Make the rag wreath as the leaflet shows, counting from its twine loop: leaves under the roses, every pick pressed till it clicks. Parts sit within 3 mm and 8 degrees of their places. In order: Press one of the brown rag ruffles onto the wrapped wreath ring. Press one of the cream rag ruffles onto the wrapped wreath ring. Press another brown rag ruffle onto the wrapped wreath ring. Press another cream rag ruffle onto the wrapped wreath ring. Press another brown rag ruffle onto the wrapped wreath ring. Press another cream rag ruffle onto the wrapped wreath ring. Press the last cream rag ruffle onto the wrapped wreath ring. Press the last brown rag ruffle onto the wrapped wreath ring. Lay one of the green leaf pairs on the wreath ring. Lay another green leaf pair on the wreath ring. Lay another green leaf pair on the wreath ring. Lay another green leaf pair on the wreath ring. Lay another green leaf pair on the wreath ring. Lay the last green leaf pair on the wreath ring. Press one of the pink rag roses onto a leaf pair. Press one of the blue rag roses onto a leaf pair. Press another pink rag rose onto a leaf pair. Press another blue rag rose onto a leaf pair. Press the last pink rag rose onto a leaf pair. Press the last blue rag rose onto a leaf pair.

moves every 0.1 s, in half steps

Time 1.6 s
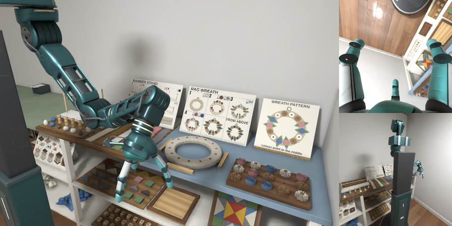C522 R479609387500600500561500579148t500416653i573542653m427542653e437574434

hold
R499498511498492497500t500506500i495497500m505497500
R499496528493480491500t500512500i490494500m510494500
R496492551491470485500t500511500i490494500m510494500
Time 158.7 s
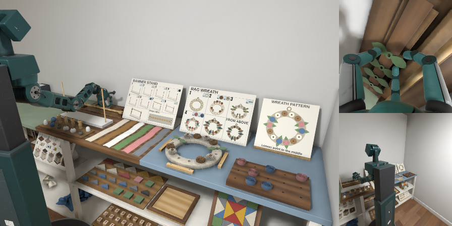C522 R376660677515594531457534417052t500453653i526515653m476514653e346620581

hold
Ri497498501m503498501
Ri497498501m503498501
Ri497498500m504498500
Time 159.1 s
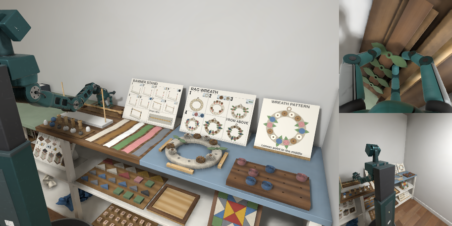C522 R376660677515594531457534417047t500453653i522513654m480512654e346620581

Ri496498500m505497500
Ri496498500m505497499
Rm506497498
hold
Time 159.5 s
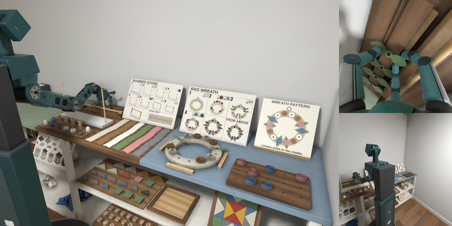C522 R376660677515594531457534417045t500453653i522512655m482510654e346620581

Ri496498499
hold
hold
R500484500
R500464500498502501500
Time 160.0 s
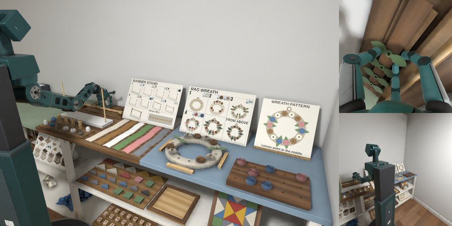C522 R376659677515594531457534417045t500453653i522513655m482510654e346620581

R501438502498508501500
R500420500498514504500
R502414493498522504500
R509416483496528505500
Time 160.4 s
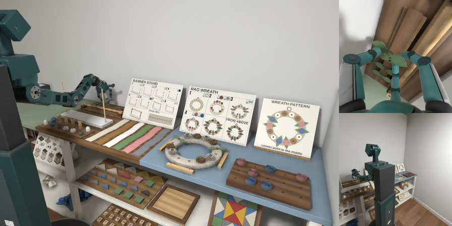C522 R376643677516595528448532421045t500453653i522513655m482510654e346613584

R528430458496530505500
R544444433495530504500
R555462414495528504500
R560474408495526504500
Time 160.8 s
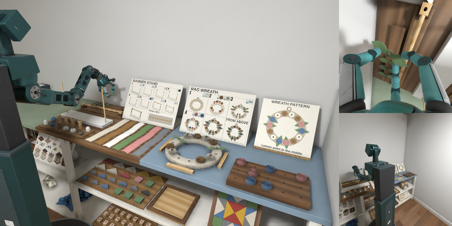C522 R384631664519596522430529434045t500453653i522513655m482510654e349613584

R562486404495522504500
R564492403497518502500
R564496403496518501500
R564500403496518501500
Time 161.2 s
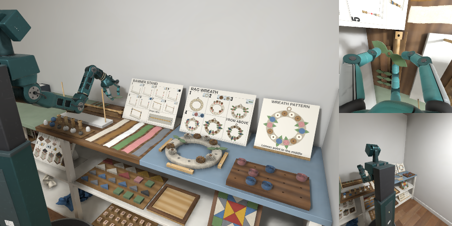C522 R398628643520596518421527445045t500453653i522513655m482510654e356622577

R564502403496518501500
R565502404496520501500
R569502406496522501500
R570502408496522501500
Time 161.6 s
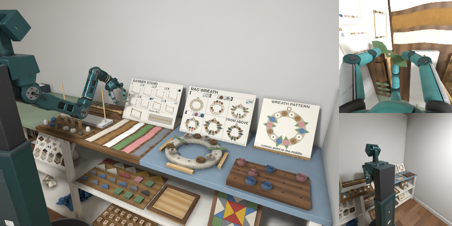C522 R412628622521597513413525457045t500453653i522513655m482510654e364627569

R571502409498522501500
R573502411498522501500
R574500412497522500500
R575500414497522500500
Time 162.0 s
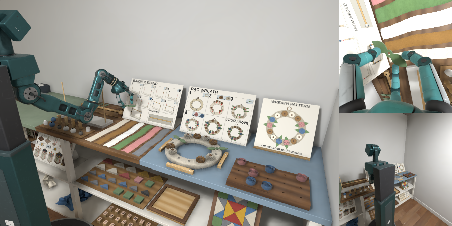C522 R427628602522597509407524472045t500453653i522513655m482510654e373629561

R576500416497522500500
R579500419496522498500
R580500420498524497500
R581500422498524497500
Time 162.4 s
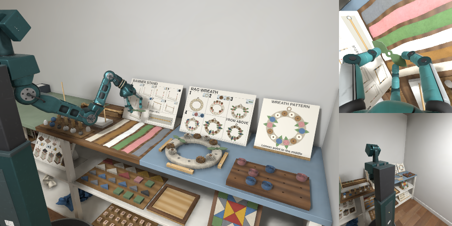C522 R442628586524597504404524485045t500453653i522513655m482510654e383629553

R584500422498522497500
R585500424498522497500
R586500428500522497500
R587500430499522496500
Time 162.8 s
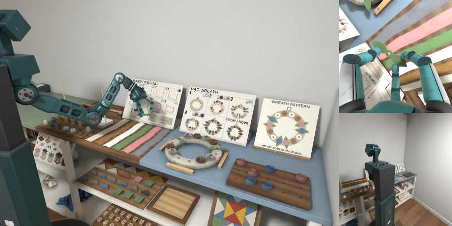C522 R463628568525597498403525504045t500453653i522513655m482510654e392625545

R586500428499522496500
R588500427499522496500
R589502429498522494500
R587508430498522494500
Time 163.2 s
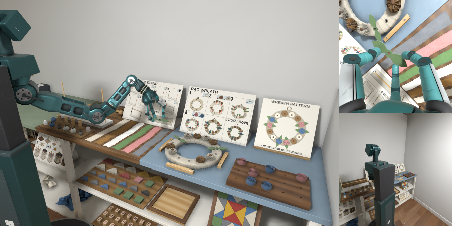C522 R482629551527596493406528519045t500453653i522513655m482510654e401617538

R581526435499526493500
R573548444499528493500
R552566460499524493500
R531574478499520493500
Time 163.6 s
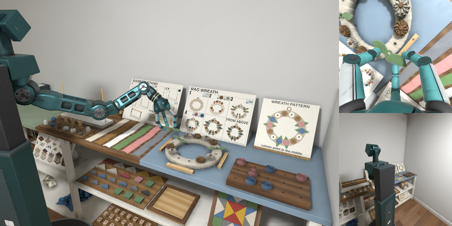C522 R497638539528595487412531537045t500453653i522513655m482510654e406610533

R514566492499516493500
R504546499499510496500
R498524501
R498508501499502498500
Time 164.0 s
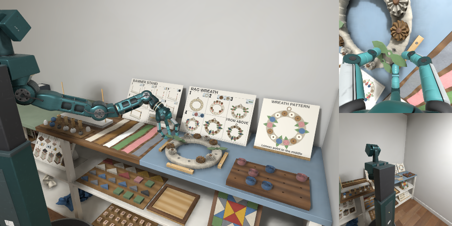C522 R499649537529594484416533544045t500453653i522513655m482510654e406611533

hold
hold
hold
R502506499505500506500
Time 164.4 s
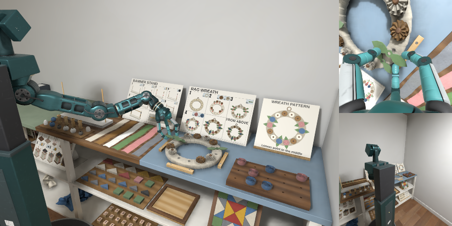C522 R499649538529594484417533544045t500453653i522513655m482510654e406612533

R500514497506500511500
R499520496505500509500
R499524498
R500526500
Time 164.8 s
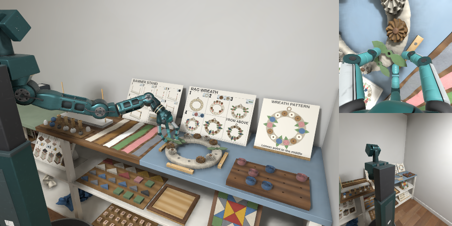C522 R499654537524596487415527545045t500453653i522513655m482510654e407608532

R498524501
R500514500
R500504500
hold
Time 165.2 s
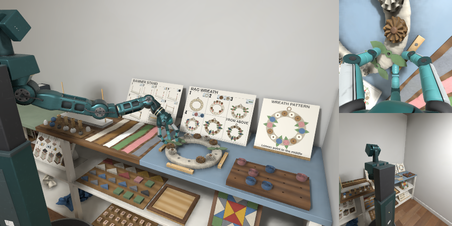C522 R499656537524596487415528545045t500453653i522513655m482510654e407609532

hold
Ri505503500m498501500
Ri504502500m496502500
Ri504502499
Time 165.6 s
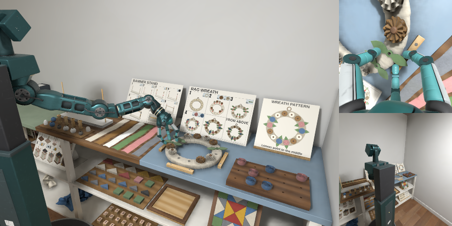C522 R499656537524596487415528545048t500453653i525514655m481511654e407609532

hold
Ri502501499m499501499
hold
Ri501501499
hold
Ri500500499
Ri500500499
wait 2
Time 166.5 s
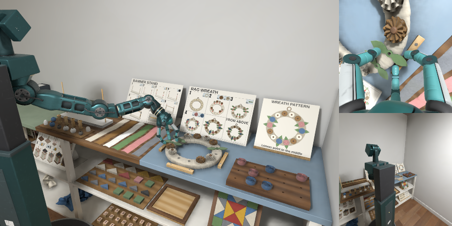C522 R499656537524596487415528545052t500453653i527516653m478512653e407609532

R500482500
R500462500
R500440500500494500500
R496428501501486502500
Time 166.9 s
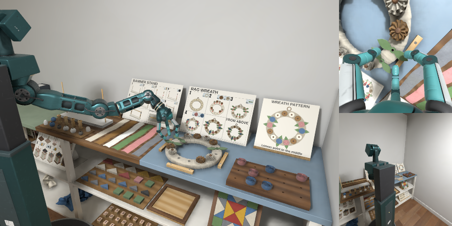C522 R499647537525596488414528542052t500453653i527516653m478512653e407608532

R482430516501476504500
R464442535502470506500
R444460558501470504500
R429472575501474504500
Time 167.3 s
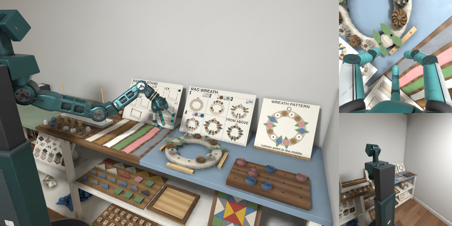C522 R490635546524597494406525524052t500453653i527516653m478512653e405613533

R422484583501478504500
R421492584501482504500
R419498585501482504500
R421500584501482502500
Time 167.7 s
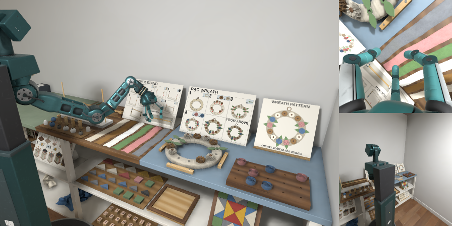C522 R473633565523597498403523509052t500453653i527516653m478512653e397620542

R421500584501480502500
R419500585502478503500
R419500585502478503500
R421500584501478502500
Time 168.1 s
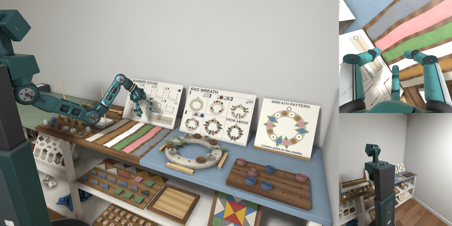C522 R455633584522597503403522494052t500453653i527516653m478512653e388625550

R421500581501478502500
R422500583501478502500
R421500584501478502500
R421500584501478502500
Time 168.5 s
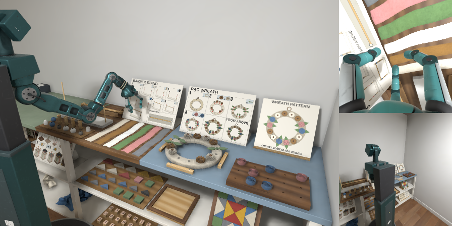C522 R438633602521598507405522478052t500453653i527516653m478512653e379627558

R421500581503476500500
R421500581503476500500
R421500584503478500500
R421500584502478499500
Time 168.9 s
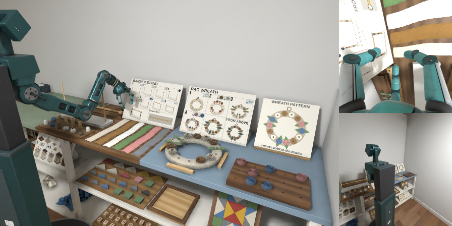C522 R421633620520597512410523462052t500453653i527516653m478512653e370627566

R421500584503478498500
R421500584503478498500
R422498583503476498500
R421498581503476498500
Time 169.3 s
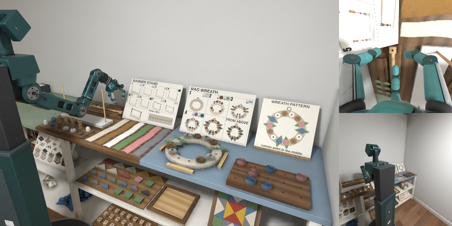C522 R404633639519597516419525448052t500453653i527516653m478512653e360625573

R421500581503478498500
R421500584503478498500
R421498584503478498500
R420498582503478498500
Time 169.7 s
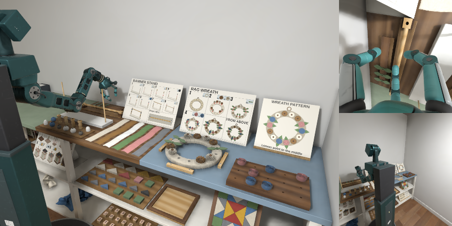C522 R389633655519596520427527437052t500453653i527516653m478512653e351620579

R420500582503478498500
R422504583505476496500
R426520580505474496500
R432538573504472495500
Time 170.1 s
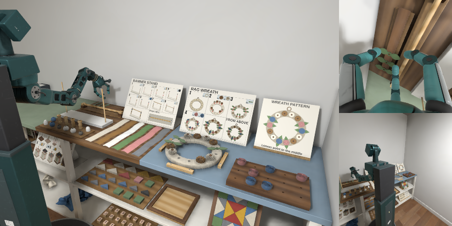C522 R370636675517595525443530424052t500453653i527516653m478512653e343612585

R450558554505474494500
R469572532506478495500
R487566515505484496500
R496548505503490498500
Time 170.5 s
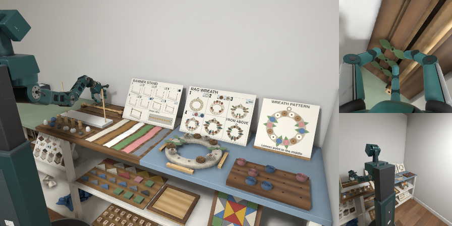C522 R364649681516594530456534417052t500453653i527516653m478512653e340613585

R501524502502494499500
R502508499
hold
hold
hold
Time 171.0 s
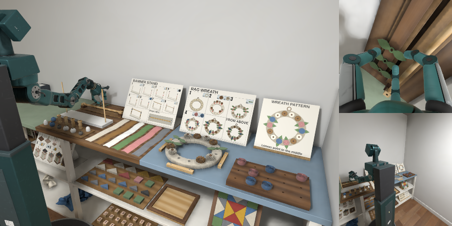C522 R364651681516594531457535417052t500453653i527516653m478512653e340615584

R501516502500502500500
R501532502500504503500
R501536502
R502530503500502500500
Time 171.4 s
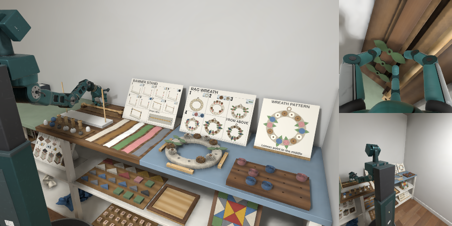C522 R364656682516594530455534417052t500453653i527516653m478512653e340615584

R504522505
R505512509
hold
R501502502
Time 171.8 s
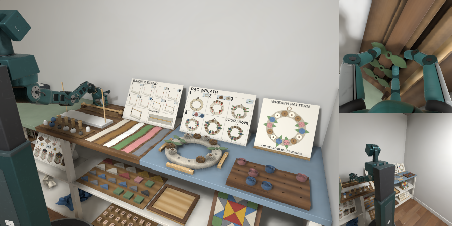C522 R365660683516594530455534417052t500453653i527516653m478512653e340612585

hold
hold
Ri497498501m503498501
hold
Ri497498501m503498501
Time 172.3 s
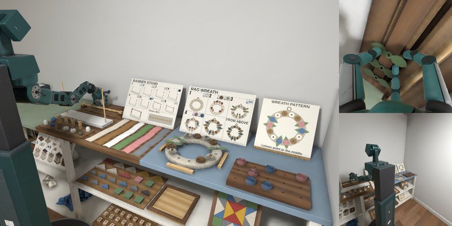C522 R365660683516594530455534418049t500453653i525515654m480511654e340613585

Ri497498501m505497500
Ri497498501m505497499
Ri497498501m506496498
Ri497498501m507496497
